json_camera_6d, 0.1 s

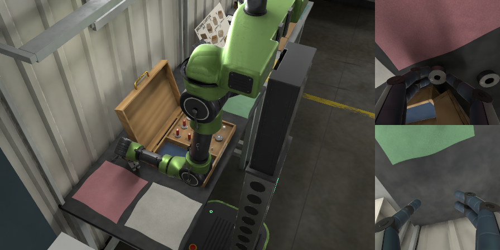R 85 -318 2005, -14 61 78, -60 57 -56, 64, tips 0 -41 145, 12 40 147, -12 40 147. L -261 189 1629, 18 61 77, -49 -62 61, 28, tips 0 24 145, 12 -21 147, -12 -22 147. Base. Camera 1357, 0 -69 -73
{"right": {"position": [0.085, -0.318, 2.005], "rotation": [0.784, 0.550, -0.287, -0.604, 0.569, -0.558], "gripper": 0.064, "thumb": [0.000, -0.041, 0.145], "index": [0.012, 0.040, 0.147], "middle": [-0.012, 0.040, 0.147]}, "left": {"position": [-0.261, 0.189, 1.629], "rotation": [-0.853, 0.487, -0.185, -0.489, -0.623, 0.611], "gripper": 0.028, "thumb": [0.000, 0.024, 0.145], "index": [0.012, -0.021, 0.147], "middle": [-0.012, -0.022, 0.147]}, "base": [0.000, 0.000, 0.000]}

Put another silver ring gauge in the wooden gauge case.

{"right": {"position": [0.085, -0.318, 2.005], "rotation": [0.784, 0.550, -0.287, -0.604, 0.570, -0.558], "gripper": 0.064, "thumb": [0.000, -0.041, 0.145], "index": [0.012, 0.041, 0.147], "middle": [-0.012, 0.040, 0.147]}, "left": {"position": [-0.249, 0.190, 1.598], "rotation": [-0.868, 0.471, -0.159, -0.458, -0.632, 0.626], "gripper": 0.013, "thumb": [0.000, 0.012, 0.141], "index": [0.012, -0.012, 0.144], "middle": [-0.012, -0.012, 0.144]}, "base": [0.000, 0.000, 0.000]}
